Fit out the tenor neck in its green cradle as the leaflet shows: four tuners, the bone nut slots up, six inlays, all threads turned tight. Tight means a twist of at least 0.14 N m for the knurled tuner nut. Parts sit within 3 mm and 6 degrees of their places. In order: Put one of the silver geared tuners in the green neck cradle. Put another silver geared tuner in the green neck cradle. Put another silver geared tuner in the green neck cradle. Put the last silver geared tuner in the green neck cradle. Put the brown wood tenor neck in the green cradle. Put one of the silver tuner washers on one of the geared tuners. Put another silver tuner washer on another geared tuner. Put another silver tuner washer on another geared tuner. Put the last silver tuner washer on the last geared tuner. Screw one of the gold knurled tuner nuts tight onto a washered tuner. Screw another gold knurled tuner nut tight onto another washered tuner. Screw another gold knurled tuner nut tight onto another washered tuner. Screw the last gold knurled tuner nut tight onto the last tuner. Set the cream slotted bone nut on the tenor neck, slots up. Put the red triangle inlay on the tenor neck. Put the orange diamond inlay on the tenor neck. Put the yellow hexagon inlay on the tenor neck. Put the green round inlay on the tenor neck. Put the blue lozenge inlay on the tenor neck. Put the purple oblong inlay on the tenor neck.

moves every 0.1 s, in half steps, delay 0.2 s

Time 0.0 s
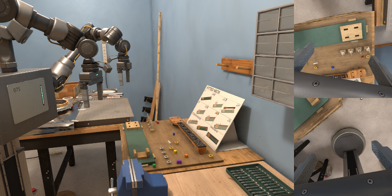C513 R441554462500600500477500403110e384462428 L462552567500600500523500597110e409476600

hold
R500496500 L500496500
R500486500e500486500 L500486500e500486500
R500472500e500472500 L500472500e500472500
R498460500e500460500 L498460500e500460500
R498452500e498456500 L498450500e499454498
R499448498e496454499 L498446500e499452498
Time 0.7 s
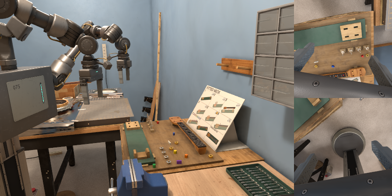C513 R442550462500600500477500403110e384459428 L462548567500600500523500597110e409473600

R500450498e496456501 L500450498e499454498
R500454500e498458501 L500456498e500456498
R500462500e502460500 L500462500e502460500
R500462500e502460499 L500462500e501460502
R500460500e502458500 L500460500e500458500
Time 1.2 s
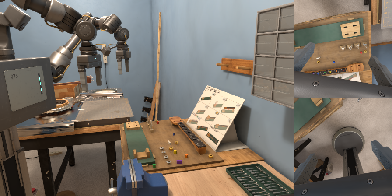C513 R441537462500600500478500403110e383448428 L462535567500600500523500597110e408461600

R500456500e500456500 L500456500e500456500
R498456500e500456500 L498456500e500456500
R498456500e500456500 L498456500e500458500
R498458500e500458500 L500456500e500458500
R500458500e500458500 L500458500e500458500
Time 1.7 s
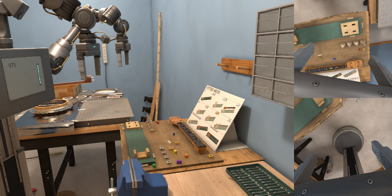C513 R441526462500600500477500403110e383436428 L462524567500600500523500597110e408449600

R500464500e504460499 L500466500e501460502
R500478500e506468500 L500478500e505470505
hold
hold
hold
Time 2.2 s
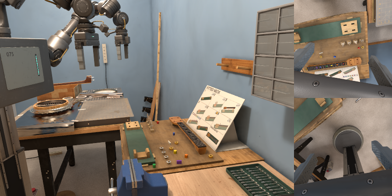C513 R441517462500600500477500403110e384426428 L462516567500600500523500597110e409439600

hold
hold
B501500501
B508500504
B521500511
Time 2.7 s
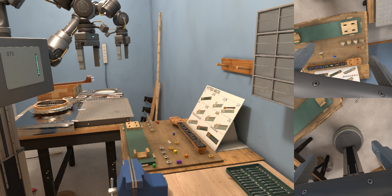C513 R441517462500600500477500403110e384425428 L462516567500600500523500597110e409439600

B536501519
R515504498 B548501526
R519506499 B556501528
B561502530
L500500500 B562502533
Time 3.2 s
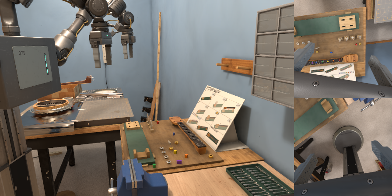C513 R454517465501600500483500402110e401425428 L470515571501600500518500598110e416439602

B558502531
B551501526
B542501521
B529501515
L495496498 B515500508
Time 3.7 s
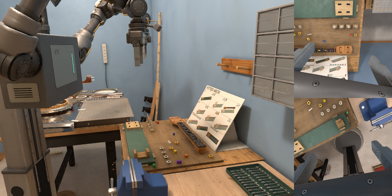C513 R489517474500600500494500400110e438425430 L493516581500600500507500600110e434439605

hold
hold
hold
hold
hold
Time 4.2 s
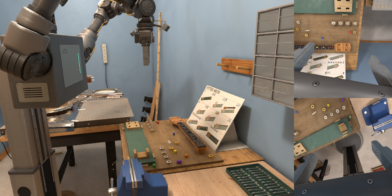C513 R497517477500600500496500400110e447425432 L498516583500600500504500600110e439439606

hold
hold
R496498498
hold
hold
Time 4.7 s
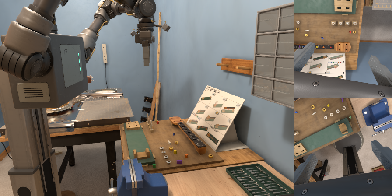C513 R498517477500600500496500400110e447425432 L498516583500600500504500600110e439439606

hold
L503502504
L502502510499502497500
L499500517495502496500
L493500525494502493500
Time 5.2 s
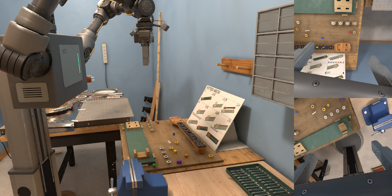C513 R497517477500600500496500400110e447425432 L497516584500600500504500600110e438439606

L491500533493504490500e466512530
L492504540494506489500e460516534
L494508546493506488500e456524541
L494514546489508486500e450534550
L493520548488510483500e446544554
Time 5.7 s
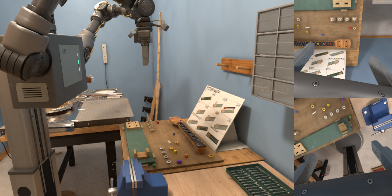C513 R497517477500600500496500400110e447425432 L496516592508600494508505600110e431442613

L492528545487512481500e443554557
L492534540486514478500e444566558
L496540531487518476500e449578558
L501548521486520474500e454590556
L510556507484524473500e463600551
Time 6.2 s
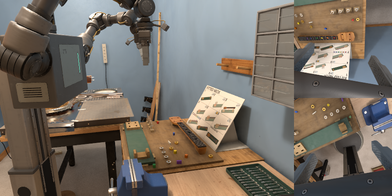C513 R497517477500600500496500400110e447425432 L494523604524595480521515597110e417455628

L518562491485526471500e474612545
L523568473485526471500e487620538
L529568456485526471500e500622529
L530568441487526476500e515614520
L526568430488524483500e532602508
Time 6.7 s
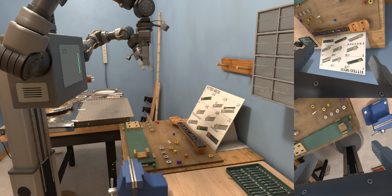C513 R497517477500600500496500400110e447425432 L498539602540583460546519587110e409483640

L520570423489522490500e537590502
L513572420492522498500e546576495
L506570421496520505500e552560489
L501566423499520506500e560546486
L492566421500522509500e561540482
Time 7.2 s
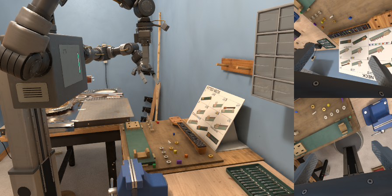C513 R497517477500600500496500400110e447425432 L504558583538574444566522572110e417509642

L492558423505522509500e565528479
L491552425507524508500e571518476
L489546429510526507500e573512472
L488542437515528507500e574502468
L486538445518528504500e572490468
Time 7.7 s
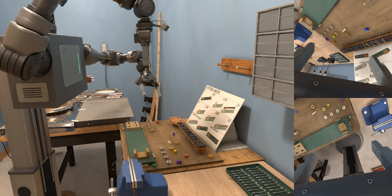C513 R497517477500600500496500400110e447426432 L502574563520578440578525558110e434518637

L486534458519526502500e567476470
L487530472521526503500e564470468
L488524483523524502500e560468466
L492520494526522501500e558460465
L494518504527522499500e551454466
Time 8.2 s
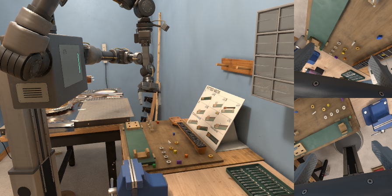C513 R497517477500600500496500400110e447426432 L499583551503587452589519541110e452515629

L498512514528520497500e542454467
L499506522526518497500e535448472
L500504529525514498500e530448474
L503502532525512498500e526456472
L504498533523512498500e521458474
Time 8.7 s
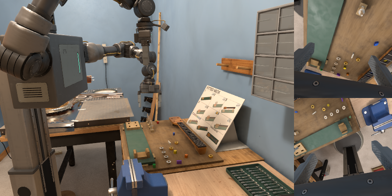C513 R497517476500600500496500400110e447425432 L498587554498596474596509527110e465503620

L506494534521510497500e516458479
L507492532519508498500e512458484
L504494530517506497500e510468483
L503494526514504498500e506474487
L504492520510502498500e505480489
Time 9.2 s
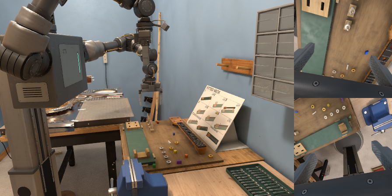C513 R497517477500600500496500400110e447425432 L500586562499600491598503520110e470492614

L502494514507502499500e503486493
L501498507504502500500
hold
hold
R499500497 L500504500500500500460
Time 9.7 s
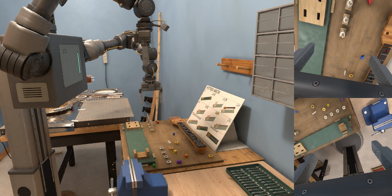C513 R497517477500600500496500400110e447425432 L500585567500600500599500517110e471487612

R495500482500506500500 L500526500500500500460
R489502462500514500500e501496461 L498554499500500500460e512544499
R479504431500524500500e508498422 L499586497500500500460e514570498
R471506407500530500500e511504391 L501600498500500500460
R467506392500534500500e511512373 L499588497501498498460
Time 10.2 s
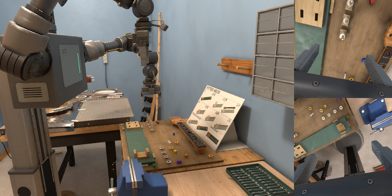C513 R495517471500600500489500401110e447425428 L500593567500600500599500517084e472491612

R464506388500536500500e504516374 L499562497501500498469
R461504389499536502500e495522378 L499530497
R460504391499536502500e487528381
R460504391499538502500e480534382 L497500501
R463506390499538502500e476540385
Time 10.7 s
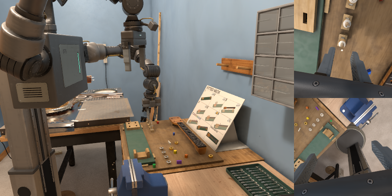C513 R486519443500600501459501409110e448428396 L501610567500600500599500517032e475505610

R466506394497536501500e466536398
R468506399498534499500e454528414
R473502421498526499500
R480500449499518502500
R489500475499510502500
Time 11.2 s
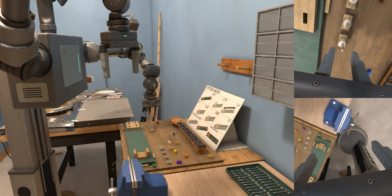C513 R477521415501600501432501427110e440437367 L501610567500600500599500517032e475505610

hold
hold
hold
L500512500
L498524499
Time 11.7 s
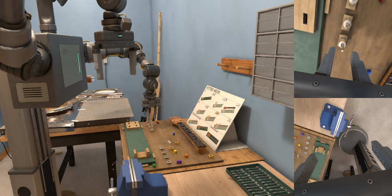C513 R476521411500600500427500431110e435439362 L500610567500600500598500517032e475505610

L498534499
L500538500
L500542500
L500542500
L500536500e499532497
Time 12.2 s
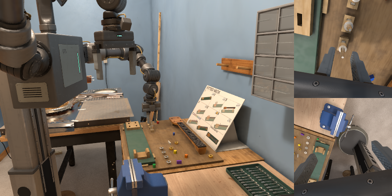C513 R475521411500600500427500431110e435439362 L500617567500600500599500517032e476509609

L500528500e495532502
L497518501e494524504
hold
hold
hold
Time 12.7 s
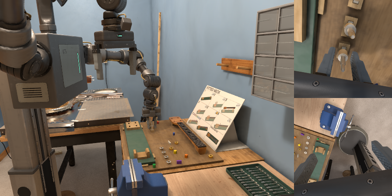C513 R475521411500600500428500431110e435439362 L500625567500600500598500517032e476517608

L501498498500500500468
hold
hold
hold
hold
hold
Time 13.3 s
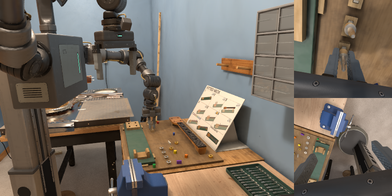C513 R475521411500600500428500431110e435439362 L500625567500600500598500517016e476517608

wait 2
L500478500
L495456502
L474438503
L446436506
L414452509
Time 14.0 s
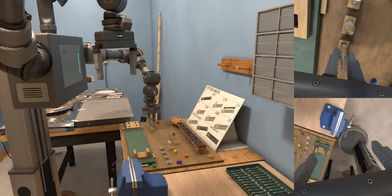C513 R476521411500600500428500431110e435439362 L499619567500600500598500517016e475514609

L391476511e457490546
L381498513e457504540
L388512512e461518531
L417520508e471524524
L447522504e482522514
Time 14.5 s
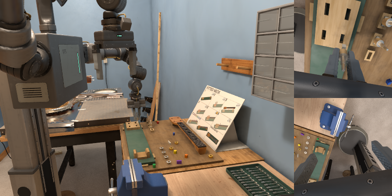C513 R475521411500600500428500431110e435439362 L474611569501600500598499517016e465510620

L477516502e494510504
Le499502502
hold
hold
hold
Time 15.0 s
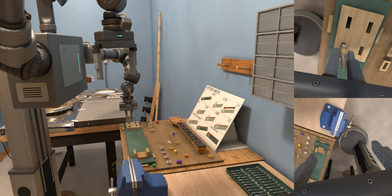C513 R475521411500600500428500431110e435439362 L465615570500600500599500517016e461514623

L498502499
L498506499
L498508499
L501510498
L501510498
L498510499
L498512499
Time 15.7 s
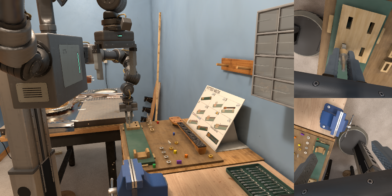C513 R475521411500600500428500431110e435439362 L465616570500600500598500517016e461515623

L500512500
L500510500
L500510500
hold
L500502500
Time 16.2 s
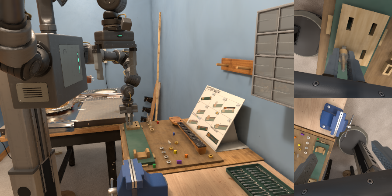C513 R475521411500600500428500431110e435439362 L465619570500600500598500517016e461517622

hold
hold
L500500500500498500510
hold
hold
hold
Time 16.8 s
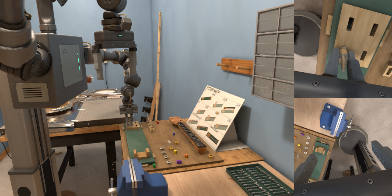C513 R475521411500600500428500431110e435439362 L465620570500600500598500518016e461518622

hold
hold
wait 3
L498480499
L500456500
L501436498
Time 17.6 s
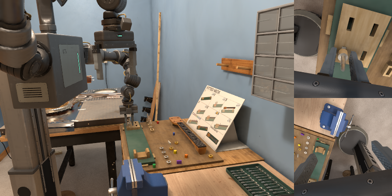C513 R475521411500600500428500431110e435439362 L465620570500600500598500518026e461518622

L503424499
Re500500500 L513406501e491434509
L527398508500500500505e487422509
L549420514e489438506
L570454520
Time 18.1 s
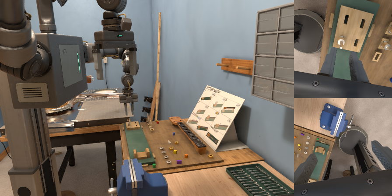C513 R475521411500600500428500431110e436439362 L466600571501600500598499518026e460506625

L588500524
L596540525
L593566523
L581574520
L557566515
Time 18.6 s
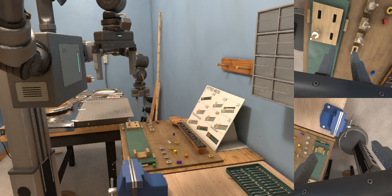C513 R475521411500600500428500431110e436439362 L487597576500600500598500518031e460500624

L533550509e518524484
L514526504e514508489
L504508502e504502497
hold
L500500500
